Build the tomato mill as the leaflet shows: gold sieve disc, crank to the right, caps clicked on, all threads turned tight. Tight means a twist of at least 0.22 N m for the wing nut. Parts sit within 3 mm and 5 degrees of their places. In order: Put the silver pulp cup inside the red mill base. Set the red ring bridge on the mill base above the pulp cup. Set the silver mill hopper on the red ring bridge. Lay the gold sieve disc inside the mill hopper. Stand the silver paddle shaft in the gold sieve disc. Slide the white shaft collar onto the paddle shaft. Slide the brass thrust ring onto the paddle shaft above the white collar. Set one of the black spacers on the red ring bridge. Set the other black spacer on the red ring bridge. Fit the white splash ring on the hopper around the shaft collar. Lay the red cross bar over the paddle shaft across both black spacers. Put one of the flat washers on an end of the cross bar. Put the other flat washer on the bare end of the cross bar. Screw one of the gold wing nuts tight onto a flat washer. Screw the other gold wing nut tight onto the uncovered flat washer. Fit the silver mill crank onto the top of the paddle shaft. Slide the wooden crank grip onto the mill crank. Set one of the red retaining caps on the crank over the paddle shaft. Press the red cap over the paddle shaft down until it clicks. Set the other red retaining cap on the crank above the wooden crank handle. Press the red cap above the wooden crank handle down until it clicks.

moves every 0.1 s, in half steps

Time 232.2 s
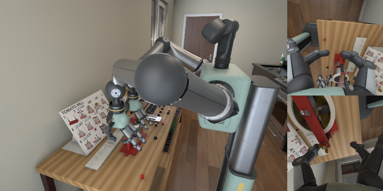C521 R489614439500600500583500443082t500448645i523603629m500548646r477603629e532513495 L475603384500600502406499534027t500523629i523400631m500479631r477398629e509518319

R544498500
R540498486
R528500472t500502500
R515500462t500504500e496500467
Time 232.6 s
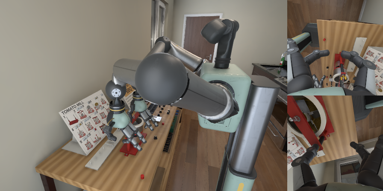C521 R495614435500600500582500443085t500446645i523603629m500548646r477603629e532513496 L475603385499600502406499535027t500523629i523400631m500479631r477398629e509518319

R497500461t500505500
R482498467t500505500
R471498479t500505500
R465498493
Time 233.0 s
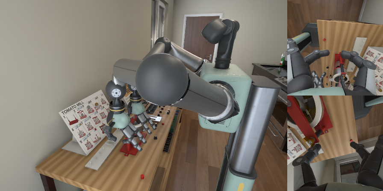C521 R491614429501600500582500443078t500453645i523603629m500548646r477603629e531513488 L475603384499600502406499534027t500523629i523400631m500479631r477398629e509518319

R465498512
R472500525t500498501
R484500535
R498498540t500496500
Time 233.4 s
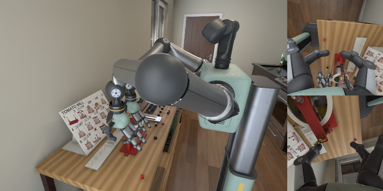C521 R485614434501600500582499443076t500454645i523603629m500548646r477603629e530514489 L475603384500600502406499534027t500523629i523400631m500479631r477398629e509518319

R515498539t500495500
R529498533t500495500
R539500520t500496500
R544500504t500498500
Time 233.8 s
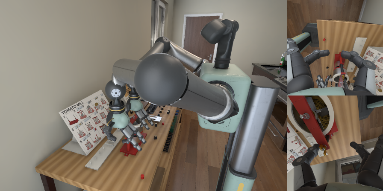C521 R490615439500600500582500443083t500448645i523603629m500548646r477603629e532513496 L475603385500600502406499534027t500523629i523400631m500479631r477398629e509518319

R540498486
R530498471t500502500
R517498463t500504500e496498470
R503500463t500505500
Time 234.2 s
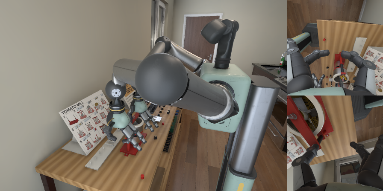C521 R495614434500600500582500443084t500447645i523603629m500548646r477603629e532512494 L475603385499600502406499534027t500523629i523400631m500479631r477398629e509518319

R487500467t500505500
R473498475t500505500
R466498492
R464500507
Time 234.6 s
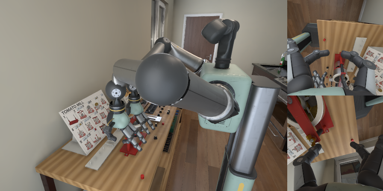C521 R489615429501600500582500443077t500454645i523603629m500548646r477603629e531514487 L475603384499600502406499534027t500523629i523400631m500479631r477398629e509518319

R471500522
R480498530t500497500
R490498525
Rt500495499
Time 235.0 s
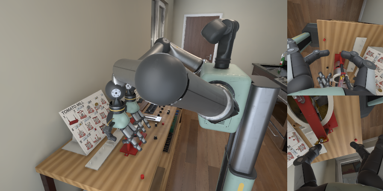C521 R485615433501600500582499443077t500454645i523603629m500548646r477603629e530514489 L475603384500600502406499534027t500523629i523400631m500479631r477398629e509518319

hold
Rt500495499
R504498505
R506498517t500496500
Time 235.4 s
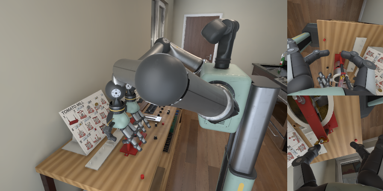C521 R485615434501600500583500443080t500451644i523603629m500548646r477603629e530514489 L475603384500600502406499534027t500523629i523400631m500479631r477398629e509518319

R512498530
R522498534
R532498525
R538498510
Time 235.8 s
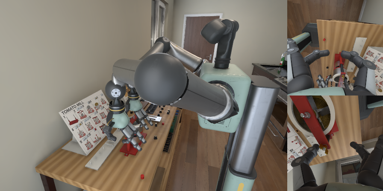C521 R489615440500600500582500443084t500447644i523603629m500548646r477603629e532513496 L475603385500600502406499534027t500523629i523400631m500479631r477398629e509518319

R540498495t500501501
R533500482
R525500473t500504501e499496481
R515500467t500506501
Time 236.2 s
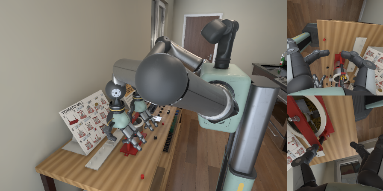C521 R495615436500600500582500443085t500445645i523603629m500548646r477603629e532512495 L475603385500600502406499534027t500523629i523400631m500479631r477398629e509518319

R504498465t500507501
R489498468t500507500
R477498475t500506500
R470500487t500504500
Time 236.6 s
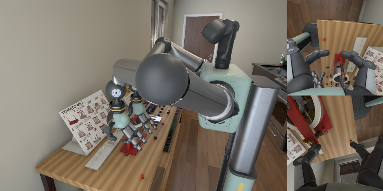C521 R492615429501600500582499443077t500453645i523603629m500548646r477603629e531513489 L475603384499600502406499534027t500523629i523400631m500479631r477398629e509518319

R465500501
R470498515
R477498528t500498499
R486498536t500496499
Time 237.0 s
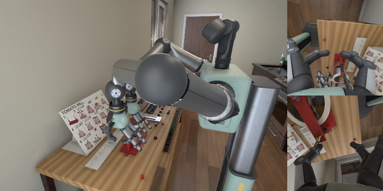C521 R485615432501600500582499443074t500457645i523603629m500548646r477603629e530514488 L475603384500600502406499534027t500523629i523400631m500479631r477398629e509518319

R500498537t500494499
R515500534t500493500
R522500529t500493500
R520498516t500495500
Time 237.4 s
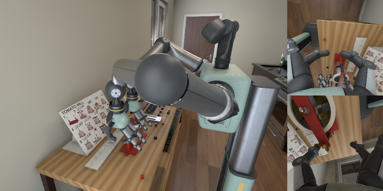C521 R487615438500600500583500444081t500450645i523603629m500548646r477603629e531513494 L475603384500600502406499534027t500523629i523400631m500479631r477398629e509518319

R510498506t500497500
R496496500
R480496498
R467496509t500502500
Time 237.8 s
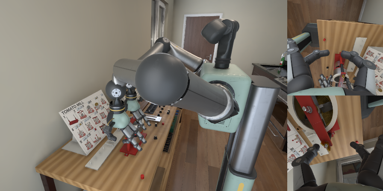C521 R484615438500600500582500443083t500448645i523603629m500548646r477603629e531514493 L475603384499600502406499534027t500523629i523400631m500479631r477398629e509518319

R466498522
R480500518
R495500509
R503498502
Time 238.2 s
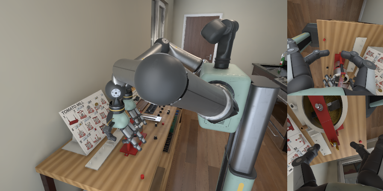C521 R480615441501600500582499443081t500449645i523603629m500548646r477603629e531515492 L475603385500600502406499534027t500523629i523400631m500479631r477398629e509518319

hold
hold
hold
R503498502t500503500m500496500
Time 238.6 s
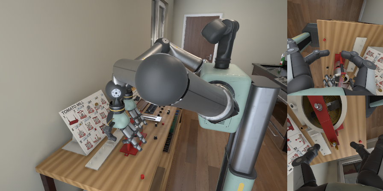C521 R480615441500600500582500443081t500449645i523603629m500548646r477603629e531515492 L475603384499600502406499534027t500523629i523400631m500479631r477398629e509518319

R503496502500498500500t500507498m500493496
Rt500510493m500490491
R504496500500498500500t500510491m500489488
Rt500509489m500490488
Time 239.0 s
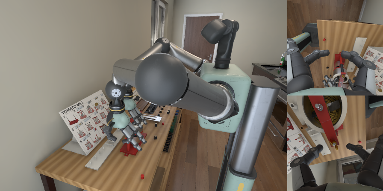C521 R480614441501600500583499444057t500460638i523603629m500535636r477603629e531514492 L475603384500600502406499534027t500523629i523400631m500479631r477398629e509518319

R503500499t500509489m500490492
R502512501t500509492m500490496
R503524502m500494499
R503526502t500504499m500495500
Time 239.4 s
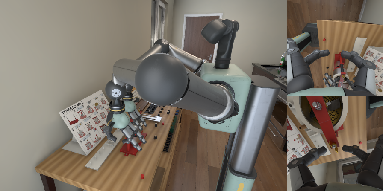C521 R480618441501600500583499444037t500470628i523603629m500525631r477603629e530516492 L475603384499600502406499534027t500523629i523400631m500479631r477398629e509518319

R503522502t500503500m500497500e494510494
R503512502t500504501
Rt500505501
Rt500506500i500499501m500498499
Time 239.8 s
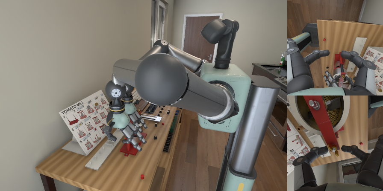C521 R480620441501600500583499444030t500475628i523603629m500522630r477603629e529517492 L475603384499600502406499534027t500523629i523400631m500479631r477398629e509518319

Rt500506499i500495504m500495498r500497502
Rt500501500i500499500m500498500r500499500
R502500501t500503501i500501499m500496501r500501499
Rt500506501m500496501
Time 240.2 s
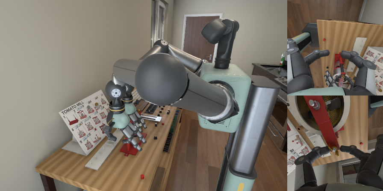C521 R480621441501600500583499444023t500478629i523602629m500519630r477602629e529517492 L475603384500600502406499534027t500523629i523400631m500479631r477398629e509518319

Rt500508500
Rt500504500m500495500
Rt500498500m500499500
R504500500500506500500t500502497i500497502m500493496r500497502
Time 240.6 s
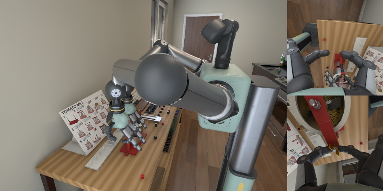C521 R480621441501600500583499444015t500481629i523603629m500514630r477603629e529517492 L475603384500600502406499534027t500523629i523400631m500479631r477398629e509518319

R504500500500540500500t500509493i500494505m500485490r500494505
R504500500499576502500t500516489i500494505m500477483r500494505
R503498502499592502500t500514491i500494505m500481487r500494505
R503498502500596500500t500515490i500494505m500479485r500494505
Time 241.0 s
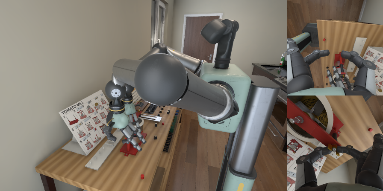C521 R480621441500600500549500413011t500483628i523596634m500511628r477596634e527521494 L475603384500600502406499534027t500523629i523400631m500479631r477398629e509518319

R503498502500598500500t500515491i500493505m500480486r500493505e491524504
R503498502500596500500t500516491i500493504m500478486r500493504
R503498502500596500500t500515492i500493504m500479488r500493504e497508498
R503500502499596502500t500514492i500493504m500480488r500493504e499502497
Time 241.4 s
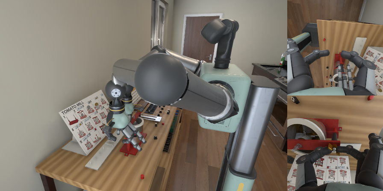C521 R479620441500600500469500405010t500484628i523587640m500512629r477587640e526525496 L475603384499600502406499534027t500523629i523400631m500479631r477398629e509518319

R504500500499594502500t500512493i500493504m500482490r500493504e499500497
R503500502500596500500t500511494i500493504m500484491r500493504e498506496
R503500502500596500500t500510495i500494503m500486492r500494503e499502495
R503500502500596500500t500509495m500487493
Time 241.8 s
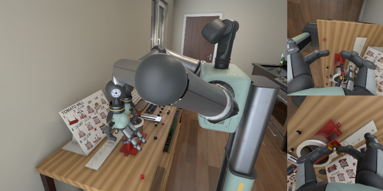C521 R479620441500600500414500450011t500484629i523580644m500512629r477580645e526525496 L475603384500600502406499534027t500523629i523400631m500479631r477398629e509518319

R503500502500596500500t500508495i500497501e496512500
R503500502499590502500t500508496m500488494e498504499
R504500500499556502500m500489494r500499500
R504502500500522500500
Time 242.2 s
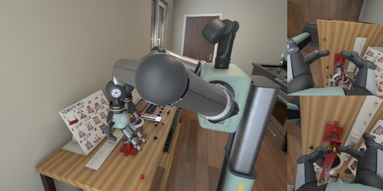C521 R479620441499600500400499498011t500483629i523577645m500512630r477578645e526526496 L475603385499600502406499534027t500523629i523400631m500479631r477398629e509518319

Rt500507496
hold
Rt500506497m500491495
R504500500t500502499m500497499
R504498500t500499500m500500501
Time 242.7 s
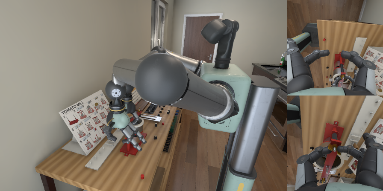C521 R479620441500600500400500499012t500483629i523577645m500513630r477578645e526526496 L475603384500600502406499534027t500523629i523400631m500479631r477398629e509518319

Rm500501500
Rt500499500
Rt500498500m500501500
R502496501t500496500m500503500
R502478501t500492500i500508496m500508500r500508496
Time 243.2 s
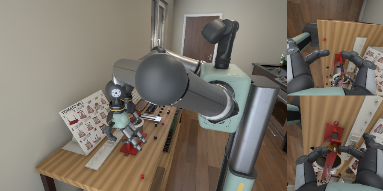C521 R479620441500600500400500500018t500480629i523577645m500516630r477578645e526526496 L475603384500600502406499534027t500523629i523400631m500479631r477398629e509518319

R503458506t500491500i500514492m500509500r500514492
R511454532500504500500t500495500i500514492m500506500r500514492e519464523
R519460559500506500500t500499500i500513492m500503501r500513492e529454542
R524478583500508500500i500510494r500510493e530468564
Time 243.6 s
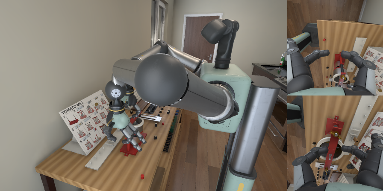C521 R481611450499600500400499503031t500475629i523594636m500523630r477594636e530519501 L475603384500600502406499534027t500523629i523400631m500479631r477398629e509518319

R527494597500510500500i500508494r500508494e529488577
R527502601498510499500i500506495r500506495e531498578
R525500600500508500500r500504496
R528500599501508498500r500503498
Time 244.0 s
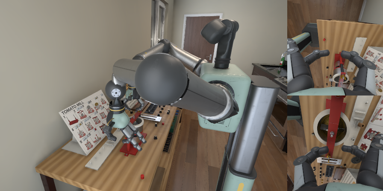C521 R487611472499600500401499510031t500475629i523599633m500523631r477601630e538517520 L475603385500600502406499535027t500523629i523400631m500479631r477398629e509518319

R529500598501510498500
R528502599500510500500i500504496
R527502601500510500500e547502562
R528502599500508500500e548500553
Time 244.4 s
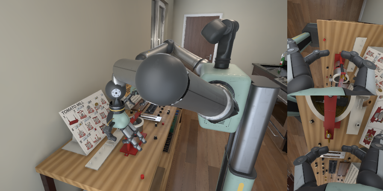C521 R492612494500600500402500518030t500475629i523599632m500523631r477603629e548518535 L475603385500600502406499534027t500523629i523400631m500479631r477398629e509518319

R526500598500508500500e549504551
R528500599501510498500e548508549
R526500598501510498500e547508543
R526500598500510500500e548510541
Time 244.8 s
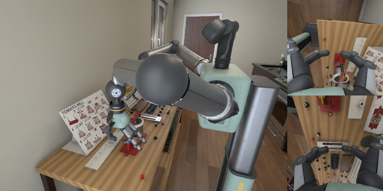C521 R498612516500600500403501525030t500475629i523599633m500523631r477602629e560519547 L475603385500600502406499534027t500523629i523400631m500479631r477398629e509518319

R527502601500510500500e547512539
R528502599502508501500e544512532
R526500598502508501500e542508527
R526500598501510498500
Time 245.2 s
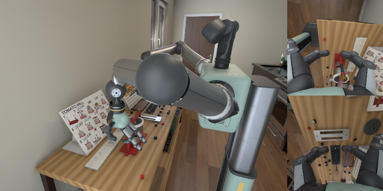C521 R503613538500600500405500531030t500475629i523599633m500523631r477602629e572521555 L475603385500600502406499534027t500523629i523400631m500479631r477398629e509518319

R527502597501510498500
R526502598500510500500
R526504596500508500500
R524516586503508499500e516514512
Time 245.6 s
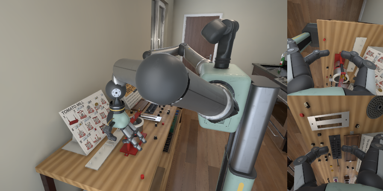C521 R508614559501600499407501538030t500475629i523599633m500523631r477602629e580525560 L475603385499600502406499534027t500523629i523400631m500479631r477398629e509518319

R521532568503508499500e508516509
R512538539502506501500e501526510
R504536514
R502520501
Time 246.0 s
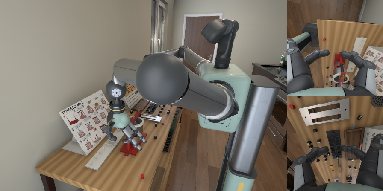C521 R510622567501600500409501541030t500475629i523599633m500523631r477602629e581529562 L475603385499600501406499534027t500523629i523400631m500479631r477398629e509518319

hold
hold
R504498498
hold
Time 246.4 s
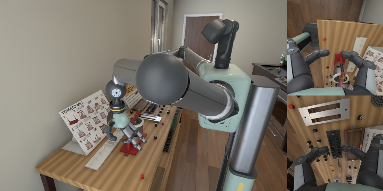C521 R510622567501600500409500541030t500475629i523599633m500523631r477602629e582530562 L475603385499600502406499534027t500523629i523400631m500479631r477398629e509518319

B500499500
B500495500
B500489500
B500482500
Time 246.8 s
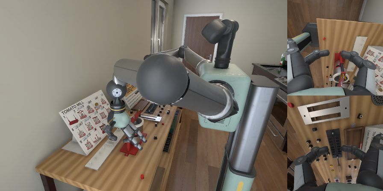C521 R511622568501600501409500541030t500475629i523599633m500523631r477602629e582530565 L475604386500600502406499534027t500523629i523400631m500479631r477398629e510518321

B500476500
B500471500
B500466500
B500460500
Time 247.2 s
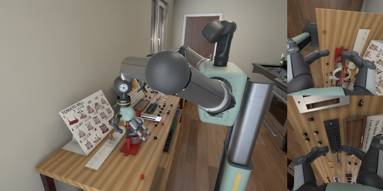C521 R516622582501600500409500541030t500475629i523599633m500523631r477602629e587530576 L481603400500600502406499535027t500523629i523400631m500479631r477398629e514518333

B500455500
B500451500
B500447500
B500443500
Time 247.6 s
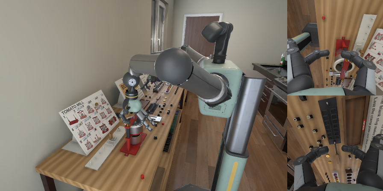C521 R522622600501600500409500541030t500475629i523599633m500523631r477602629e594530596 L487603418500600502406499534027t500523629i523400631m500479631r477398629e521518353

B500440500
B500437500
B500435500
B500433500
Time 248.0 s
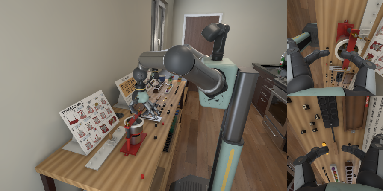C521 R533622630501600500409500541030t500475629i523599633m500523631r477602629e603530622 L498603448499600502406499534027t500523629i523400631m500479631r477398629e530518379

B500430500
B500430500
B500429499
B500429499
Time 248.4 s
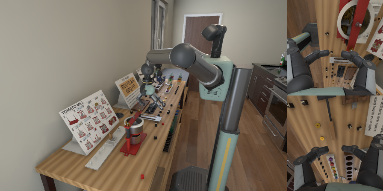C521 R544622660501600500409500541030t500475629i523599633m500523631r477602629e614530651 L508603478499600502406499535027t500523629i523400631m500479631r477398629e541518408

B500429500
B500430500
B500432500
B500434500
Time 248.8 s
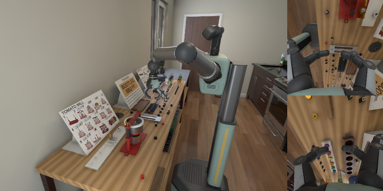C521 R555622689501600500409500541030t500475629i523599633m500523631r477602629e624530681 L519603507499600501406499535027t500523629i523400631m500479631r477398629e551518437

B500436500
B500439500
B500443500
B500447500
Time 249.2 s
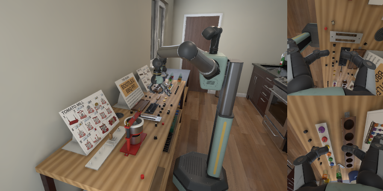C521 R564622714500600500409500541030t500475629i523599633m500523631r477602629e634530706 L528603532499600501406499535027t500523629i523400631m500479631r477398629e561518463

B500450500
B500455500
B500459500
B500464500
